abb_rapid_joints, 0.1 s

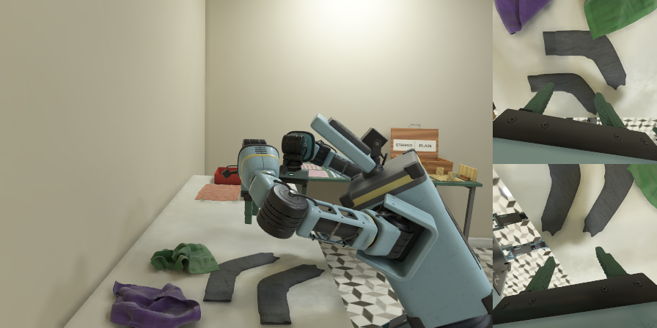R joints 144 9 -80 95 -67 101 -5, 411 28 229, -1 0 -100, 99 11 -1, 76. L joints 145 47 -84 104 -70 107 -113, 478 237 230, 0 1 -100, 12 -99 -1, 76. Torso joints 313. Base. Camera 90 1227 597, 38 -91 -19, -92 -39 3
T_ROB_R: MoveAbsJ [143.9,8.5,-79.6,95.5,-67.4,100.9,-5.0], vmax, fine, tool0;
T_ROB_R: g_MoveTo 76.2;
T_ROB_L: MoveAbsJ [144.8,46.8,-84.5,103.7,-70.2,107.4,-112.6], vmax, fine, tool0;
T_ROB_L: g_MoveTo 76.1;
Set_torso [312.8];
Set_base [0.0,0.0,0.0];

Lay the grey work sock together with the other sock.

T_ROB_R: MoveAbsJ [143.9,8.7,-79.6,95.5,-67.4,100.9,-5.1], vmax, fine, tool0;
T_ROB_L: MoveAbsJ [144.8,46.6,-84.5,103.5,-70.2,107.4,-112.6], vmax, fine, tool0;
Set_base [-11.0,16.1,0.6];
